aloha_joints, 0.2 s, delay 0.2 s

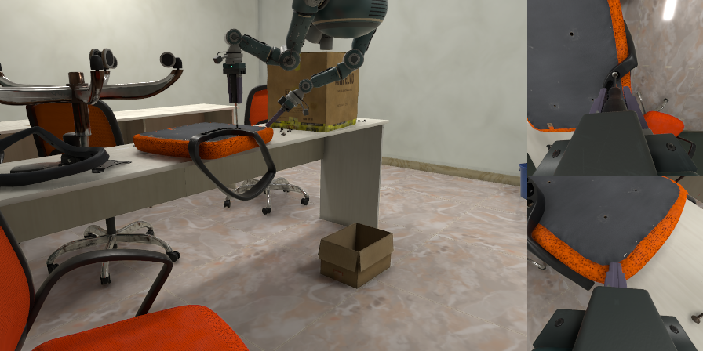R joints 6 -12 -43 56 1 -24 -8, 305 131 832, 46 54 -71, 76 -65 0, 0. L joints 23 -8 53 110 -25 -116 -140, 240 358 955, 0 -2 -100, -98 -20 0, 30. Torso joints 705. Camera -1031 1351 1075, 72 -64 -25, -67 -74 -1
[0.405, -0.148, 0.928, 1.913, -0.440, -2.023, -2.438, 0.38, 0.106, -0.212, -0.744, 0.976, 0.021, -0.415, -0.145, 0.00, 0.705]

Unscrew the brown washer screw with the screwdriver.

[0.457, -0.202, 0.977, 1.921, -0.538, -1.972, -2.259, 0.00, 0.136, -0.241, -0.735, 0.877, 0.010, -0.377, -0.140, 0.00, 0.705]
